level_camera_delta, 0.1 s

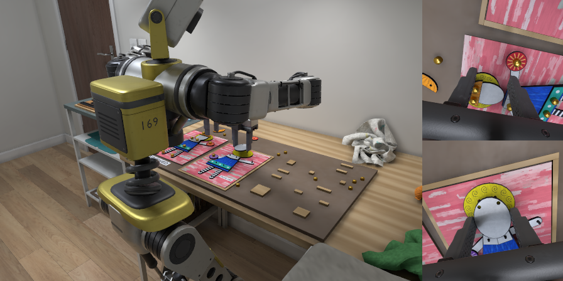R 101 497 1089, 0 100 0, 75 0 -66, 51. L -13 486 1225, 0 100 0, -66 0 -75, 46. Base. Camera 555, -1 40 92, 100 3 0

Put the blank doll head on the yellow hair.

R497501501500500500495 L502500504500500500500 B500500500
